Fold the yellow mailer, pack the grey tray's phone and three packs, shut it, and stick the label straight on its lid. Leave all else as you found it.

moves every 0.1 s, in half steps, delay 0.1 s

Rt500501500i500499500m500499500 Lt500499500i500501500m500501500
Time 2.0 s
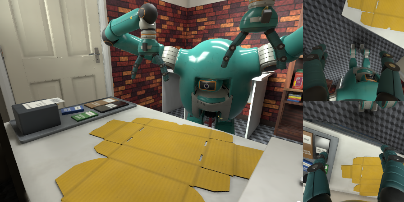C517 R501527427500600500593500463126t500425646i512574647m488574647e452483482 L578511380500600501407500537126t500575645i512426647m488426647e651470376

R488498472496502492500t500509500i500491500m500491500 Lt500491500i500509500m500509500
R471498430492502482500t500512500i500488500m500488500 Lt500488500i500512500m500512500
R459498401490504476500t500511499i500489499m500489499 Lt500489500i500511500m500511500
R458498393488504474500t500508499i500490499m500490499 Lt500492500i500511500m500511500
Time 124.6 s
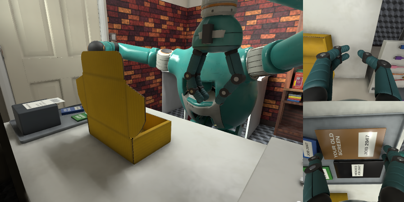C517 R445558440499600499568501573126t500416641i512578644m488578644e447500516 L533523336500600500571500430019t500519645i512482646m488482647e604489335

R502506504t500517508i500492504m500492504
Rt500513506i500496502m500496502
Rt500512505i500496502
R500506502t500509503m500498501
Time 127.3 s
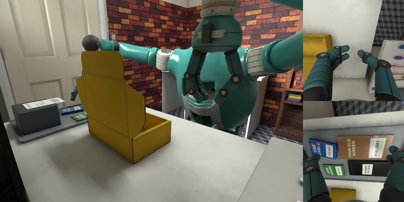C517 R436551438493600493570510571126t500411637i512588638m488588638e448499516 L533524336500600500571500430019t500519645i512482646m488482647e604489335

R500502500
R500512498
R500522498
R500526498
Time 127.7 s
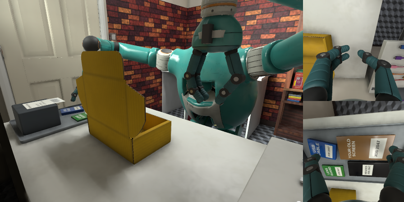C517 R436553438493599493569510571126t500411637i512588638m488588638e447499516 L533523336500600500571500430019t500519645i512482646m488482647e604489335

R498526500
R492516506
R488506512
R484502516
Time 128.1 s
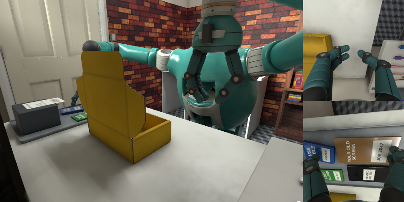C517 R435557438493600493570510571126t500411637i512589638m488588637e447500516 L533524336500600500571500430019t500519645i512482646m488482647e604489335

R484500516
R490490510i500499500m500499501
R496478504
R500470500
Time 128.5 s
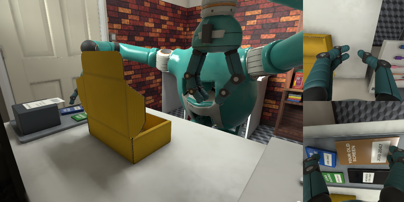C517 R432555441493600493570510571126t500411637i512588638m488588638e448500519 L533524336500600500571500430019t500519645i512482646m488482647e604489335

R500472500
R500482500
hold
hold
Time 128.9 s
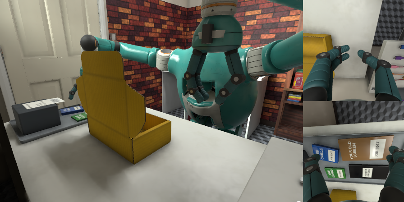C517 R432551441493599493569510571126t500411637i512588638m488588638e448498519 L533524336500600500571500430019t500519645i512482646m488482647e604489335

hold
R480500494500536500500t500509506i500493505m500491506
R460498487500570500500t500512508i500489507m500488508e490500470
R452498485500584500500i500489507m500493505
R452496485500584502500t500504502i500496502m500494503
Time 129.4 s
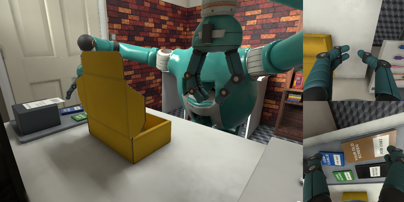C517 R428550440492600495585510552126t500418641i512582641m488582642e447499516 L533523336500600500571500430019t500519645i512482646m488482647e604489335

R452498487500584502500t500502501i500497502
R450496485500584502500t500501500i500499500m500495502
R450496485500584500500i500499501m500499501
R452496485500584500500t500503501i500498501m500496501e495500456
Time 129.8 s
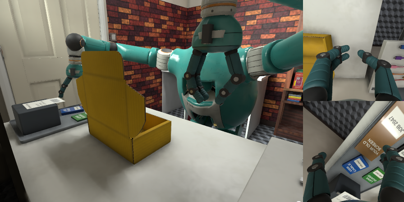C517 R417550437490600501599510492126t500423644i512577645m488576645e445500507 L533524336500600500571500430019t500519645i512482646m488482647e604489335

R452498487500584502500t500509504i500493503m500492503
R456496487500578502500t500499500i500499501m500501500
R472498492500550502500t500497499i500501500
hold
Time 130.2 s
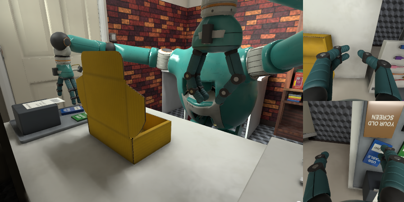C517 R407549434493600506576509436126t500428647i512573647m488571648e444501497 L533524336500600500571500430019t500519645i512482646m488482647e604489335

Rm500502499
hold
R500502500
R500512500
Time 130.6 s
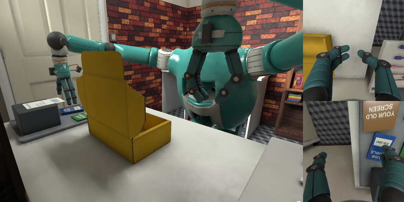C517 R406549433493600507571510430126t500424645i512575646m488575646e444501496 L533523336500600500571500430019t500519645i512482646m488482647e604489335

R500522500
R500526500
R502526498
R510516490
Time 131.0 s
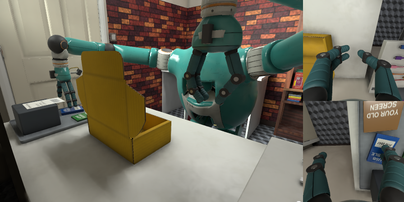C517 R406553433493600507571510430126t500424645i512575646m488576646e443503496 L533524336500600500571500430019t500519645i512482646m488482647e604489335

R520506482
R526506476
R526504476
R518494484
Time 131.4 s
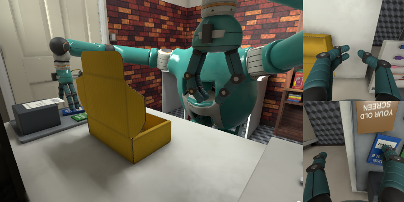C517 R409554430493600506571509430126t500424645i512575646m488575646e443504495 L533523336500600500571500430019t500519645i512482646m488482647e604489335

R506482494
R502472500
R500470500
R500482500e502484496
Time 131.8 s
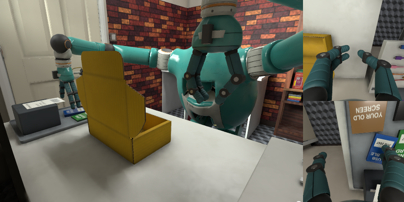C517 R412551429493600506571510430126t500424645i512575646m488575646e443503494 L533524336500600500571500430019t500519645i512482646m488482647e604489335

Re502488500
hold
hold
R518498512500466498500t500497498i500503498m500503498
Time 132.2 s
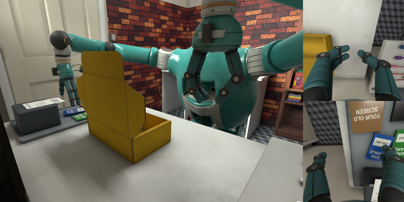C517 R412548429493600507571510430126t500424645i512575646m488575646e444501494 L533523336500600500571500430019t500519645i512482646m488482647e604489335

R538496525500434494500t500488493i500512493m500512493
R546496529500422492500t500488492i500512492m500512492
R546498529500420492500
R546498527502420494500
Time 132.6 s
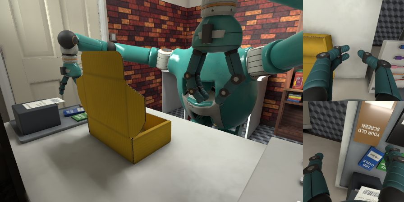C517 R419548433494600503595507469126t500413638i512585640m488585640e444500504 L533523336500600500571500430019t500519645i512482646m488482647e604489335

R546498529502420492500
R546496529500420492500
R544496527500420492500e511488540
R540498525500418492500
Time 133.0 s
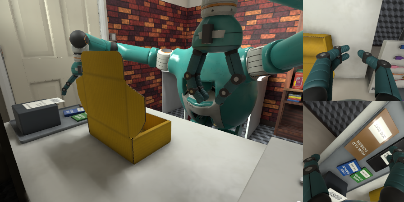C517 R428547439496600501598503521126t500411636i512588638m488588638e446499511 L533524336500600500571500430019t500519645i512482646m488482647e604489335

R536504523502422492500
R532524520502440494500
R530540516500458496500
R518532510500480496500
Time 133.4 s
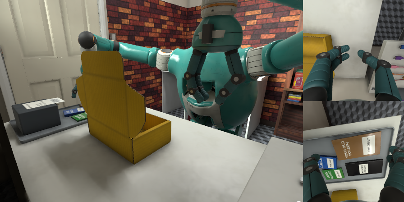C517 R436549444500600501573499569126t500411636i512588638m488588638e448498517 L533523336500600500571500430019t500519645i512482646m488482647e604489335

R506512504500494498500
hold
hold
R498506498
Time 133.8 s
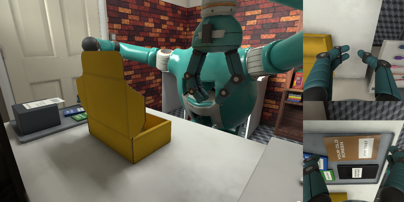C517 R439553445501600501566499575126t500411636i512588638m488588638e448499519 L533524336500600500571500430019t500519645i512482646m488482647e604489335

R498518496
R498524496
R500524498
R500520500
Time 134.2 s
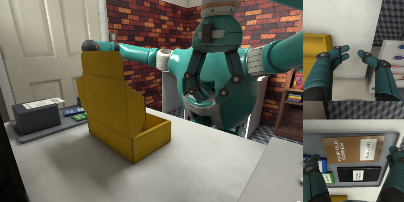C517 R438557444501600501566498575126t500411636i512588638m488588638e448500518 L533524336500600500571500430019t500519645i512482646m488482647e604489335

R500512500
R500506500
R500506500
Rt500507505i500493505m500492505
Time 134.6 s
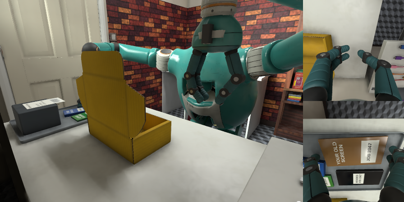C517 R438559444501600501566499575126t500411636i512588638m488588638e448500518 L533524336500600500571500430019t500519645i512482646m488482647e604489335

Rt500511507i500489507m500489507
Rt500511507i500489507m500489507
Ri500494504m500494504
Rt500504501i500498500m500499500
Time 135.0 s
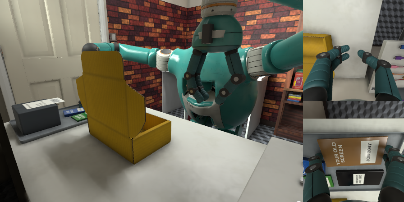C517 R438559444501600501566499575126t500417641i512581643m488581643e448501518 L533523336500600500571500430019t500519645i512482646m488482647e604489335

R500504500t500509504i500494502m500495502
R500506500t500514505i500490503m500491503
hold
Rt500516506i500488505m500488504
hold
hold
R500506502
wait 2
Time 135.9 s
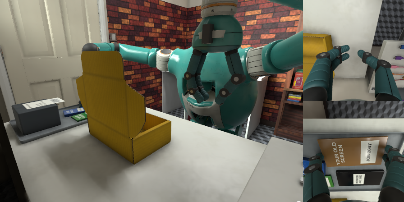C517 R438560444501600501566499575126t500418641i512580643m488580643e448501518 L533524336500600500571500430019t500519645i512482646m488482647e604489335

R502498502
R502488502
R500482502
R500472502
R500436500
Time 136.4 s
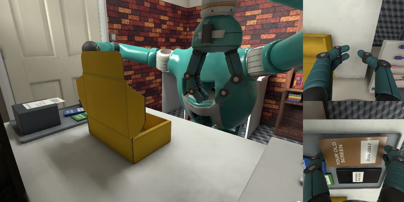C517 R438557445501600501566498575126t500419642i512580643m488580643e448500518 L533524336500600500571500430019t500519645i512482646m488482647e604489335

R504404492500504500500
R523412462500522500500
R541438431502544500500
R551468407502556500500e481498404
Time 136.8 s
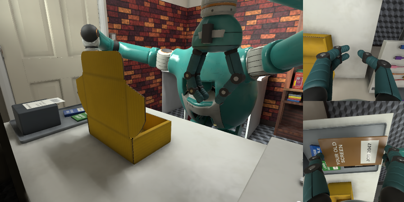C517 R442540440501600501574499567126t500419642i512580643m488580643e447498514 L533523337500600500571500430019t500519645i512482646m488482647e604489335

R558486399500562502500e488498400
R562494397500564502500e496494392
R560496397500564500500
R560496395498564500500
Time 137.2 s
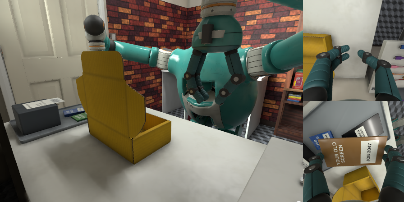C517 R454536418501600501596499528126t500419642i512580643m488580643e444497493 L533523336500600500571500430019t500519645i512482646m488482647e604489335

R560496397498564500500
R562494399498564500500e528490398
R562494397498564500500e538482397
R560494397500564502500
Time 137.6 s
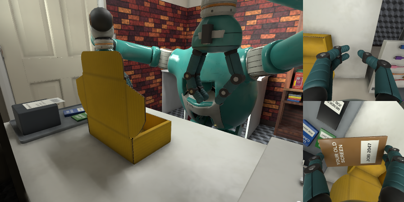C517 R467535396502600500598498480126t500419642i512580643m488580643e448496469 L533524336500600500571500430019t500519645i512482646m488482647e604489335

R560494397498564502500
R560496399498562500500
R557496403498558500500
R545506425498538500500
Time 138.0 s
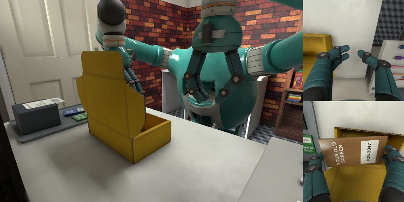C517 R480534374502600500578499438126t500419642i512580643m488580643e460493447 L533524336500600500571500430019t500519645i512482646m488482647e604489335

R529522452
R510550480e506516488
R502578494
R498588500
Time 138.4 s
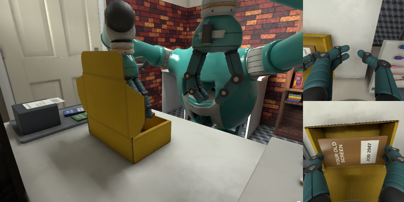C517 R485542365501600499571499429126t500419642i512580643m488580643e468495437 L533524336500600500571500430019t500519645i512482646m488482647e604489335

R498586502500500500500
R500566502
R502540500t500511505i500491504m500491504
R500516500t500504501i500497501m500497501
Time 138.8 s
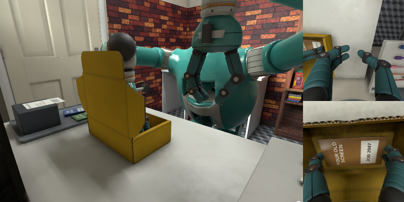C517 R485558365501600499571499429126t500419642i512580643m488580643e466504437 L533524336500600500571500430019t500519645i512482646m488482647e604489335

Rt500499499i500501499m500501499
R498500500t500498499i500502499m500502499
R500500500t500497498i500503498m500503498
hold
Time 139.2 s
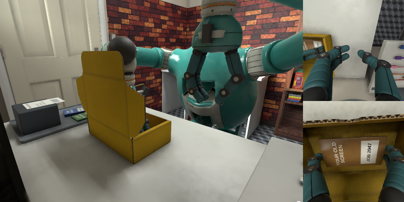C517 R485559365501600499571499429126t500416640i512582642m488582641e465505437 L533523336500600500571500430019t500519645i512482646m488482647e604489335

Rt500498498i500502498m500501499
Rt500498499i500502498m500501499
R500492500t500497499i500503498m500503499
R500454500
R500412500m500502499
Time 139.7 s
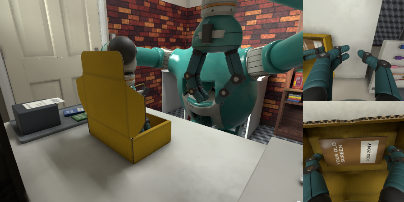C517 R485559365501600499571499429126t500413638i512585639m488584640e465505437 L533524336500600500571500430019t500519645i512482646m488482647e604489335

R500392500e516440498
R500398500e520440496
R500436500
Rm500501500
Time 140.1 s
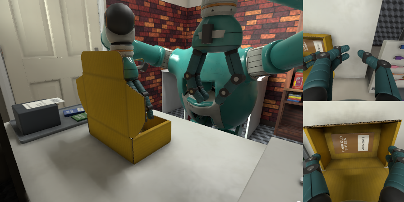C517 R485538365501600499571498429126t500412638i512586639m488586639e468494437 L533523336500600500571500430019t500519645i512482646m488482647e604489335

R500500500
hold
R496500506500494500500t500502501i500499501m500498501
R475508538500470502500
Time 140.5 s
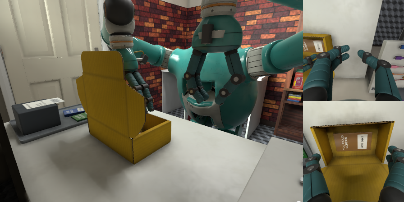C517 R485536365501600499571499430126t500412638i512586639m488587639e469493437 L533524336500600500571500430019t500519645i512482646m488482647e604489335

R451516573500442506500
R439518595500428506500
R441516595500426506500e437510593
R441518595502426506500e445510597
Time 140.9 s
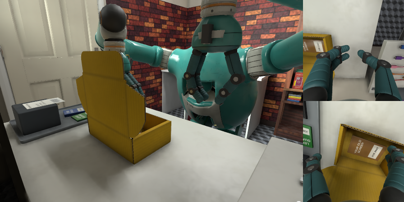C517 R475538381498600498594502465126t500413638i512585640m488585640e458495449 L533524336500600500571500430019t500519645i512482646m488482647e604489335

R441518593502426506500e453514599
R441518593502426504500e460512603
R441518595502426506500e468510610
R441518593502426506500e476512612
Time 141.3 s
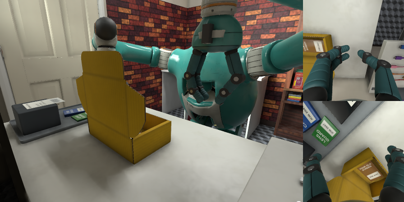C517 R462543401494600496598506520126t500413638i512585640m488585640e447497471 L533524336500600500571500430019t500519645i512482646m488482647e604489335

R441520591502426506500e486506610
R449532579502436504500
R461540563502450504500
R477526536500472502500
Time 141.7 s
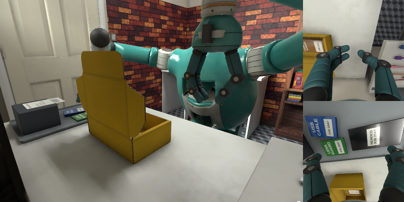C517 R450548419493599493576510564126t500413638i512585640m488585640e444499495 L533523336500600500571500430019t500519645i512482646m488482647e604489335

R492510512
hold
hold
R500510500
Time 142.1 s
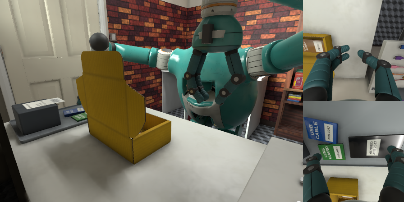C517 R449551422493599492570511570126t500413638i512585640m488585640e444500501 L533524336500600500571500430019t500519645i512482646m488482647e604489335

R500522500
R500528500
R498526502
R486516510
